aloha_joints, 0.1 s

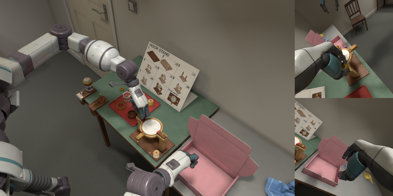R joints 69 78 -49 126 52 -48 34, 666 -324 324, 34 3 -94, 88 34 33, 56, tips 21 20 153, 30 96 155, 6 96 154. L joints 98 52 -89 110 92 -49 -19, 640 98 185, 0 0 -100, -30 95 0, 21, tips 22 -38 153, 33 -79 154, 9 -79 154. Torso joints 508. Base. Camera 430 -628 1164, 22 62 -75, 93 -36 -3
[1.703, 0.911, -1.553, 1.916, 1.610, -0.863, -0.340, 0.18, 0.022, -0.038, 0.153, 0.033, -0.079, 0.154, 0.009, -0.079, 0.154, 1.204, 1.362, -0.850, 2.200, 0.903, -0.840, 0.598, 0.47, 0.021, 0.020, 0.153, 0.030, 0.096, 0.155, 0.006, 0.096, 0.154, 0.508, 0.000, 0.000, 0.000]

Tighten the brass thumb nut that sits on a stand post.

[1.703, 0.850, -1.536, 1.793, 1.877, -1.007, -0.814, 0.06, 0.022, -0.050, 0.150, 0.032, -0.074, 0.152, 0.009, -0.073, 0.152, 1.204, 1.362, -0.850, 2.199, 0.904, -0.840, 0.597, 0.47, 0.022, 0.020, 0.153, 0.030, 0.096, 0.155, 0.006, 0.096, 0.154, 0.508, 0.000, 0.000, 0.000]
